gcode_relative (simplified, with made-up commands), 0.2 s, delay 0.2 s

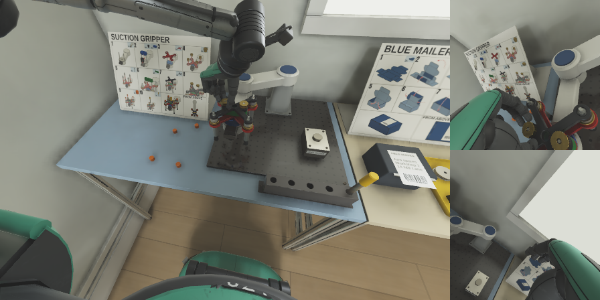R 478 -213 498, 0 -1 -100, 100 0 0, 96, tips 15 -12 123, 21 106 124, 4 106 125, -13 107 122, -28 104 102. L 526 99 190, 0 1 -100, -74 -67 -1, 26, tips 15 -26 124, 23 -67 125, 6 -68 125, -10 -40 66, -22 -39 60. Base. Head 11 45. Camera 139 16 481, 59 14 -80, 19 -98 -3

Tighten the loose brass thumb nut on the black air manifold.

T2 G91 G1 X0.4 Y0.5 Z-0.8 A0.0 B0.0 C0.0 S2.8
T2 M100 (thumb) 2.8 -23.1 -9.3
T2 M100 (index) -1.4 12.2 -4.1
T2 M100 (middle) -0.9 10.5 -5.2
T2 M100 (ring) 0.1 0.8 -2.5
T2 M100 (little) 1.0 0.0 -2.1
